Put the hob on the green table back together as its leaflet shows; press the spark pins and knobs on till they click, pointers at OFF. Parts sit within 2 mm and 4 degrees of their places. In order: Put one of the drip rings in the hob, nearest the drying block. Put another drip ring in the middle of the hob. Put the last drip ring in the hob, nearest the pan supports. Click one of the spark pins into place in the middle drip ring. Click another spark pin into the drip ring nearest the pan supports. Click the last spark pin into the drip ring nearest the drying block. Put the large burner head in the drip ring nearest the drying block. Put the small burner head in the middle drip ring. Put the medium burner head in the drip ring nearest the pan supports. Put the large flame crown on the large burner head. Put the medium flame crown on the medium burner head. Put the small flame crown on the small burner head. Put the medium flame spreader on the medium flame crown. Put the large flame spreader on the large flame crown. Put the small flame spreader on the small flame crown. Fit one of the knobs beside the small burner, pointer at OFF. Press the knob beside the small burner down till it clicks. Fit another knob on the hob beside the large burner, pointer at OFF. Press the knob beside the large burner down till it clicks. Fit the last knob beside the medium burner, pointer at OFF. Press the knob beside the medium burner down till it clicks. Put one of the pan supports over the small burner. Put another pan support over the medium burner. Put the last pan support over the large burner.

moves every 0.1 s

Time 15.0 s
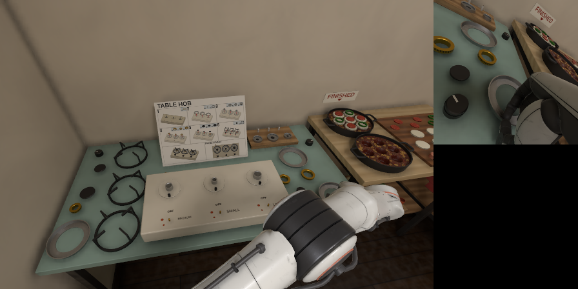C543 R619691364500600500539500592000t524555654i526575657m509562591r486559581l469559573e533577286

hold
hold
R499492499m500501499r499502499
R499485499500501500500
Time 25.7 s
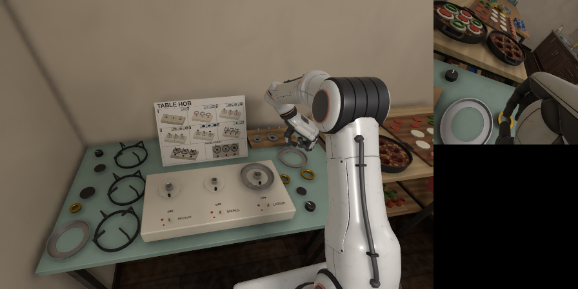C543 R593662424500600500597500476000t524551654i527584657m508562606r486557594l469555584e563552334

B502452501
Rt500499500 B502459500
B502466500
B501474500
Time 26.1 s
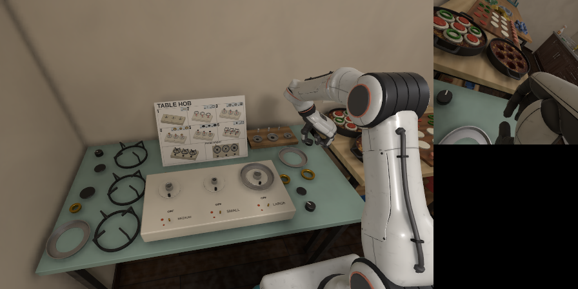C543 R611662428500600500597500477001t524550654i526584657m509562606r486557594l469555584e581552338

B501481500
B500490500
hold
hold
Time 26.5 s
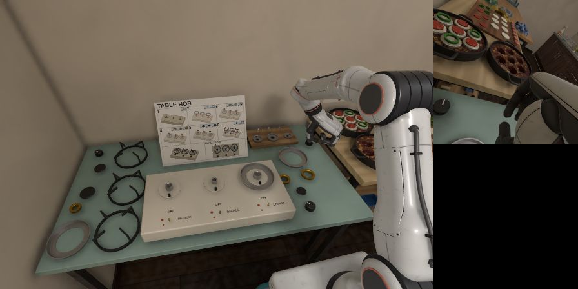C543 R616662430500600499597500477001t524550654i526584657m509562606r486557594l469555584e586552340

hold
hold
hold
R498492500t500495500i499505500
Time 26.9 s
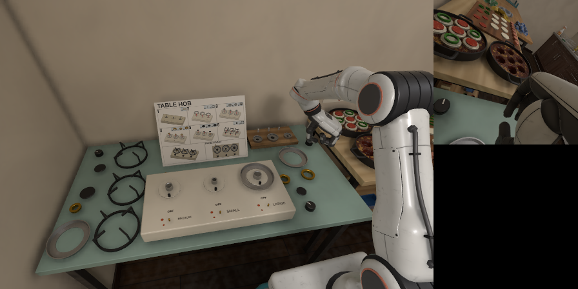C543 R616662429500600499597500477002t524550654i526584657m509562606r486557594l469555584e586552339

R494486500
R483486503
R472492506
R461499509
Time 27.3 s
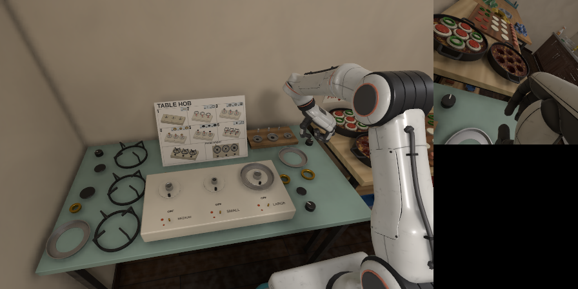C543 R607658432500600500597500477009t524545654i525589657m509562606r486557594l469555584e583552339

R454504511
R451510511
R452516511
R458524509
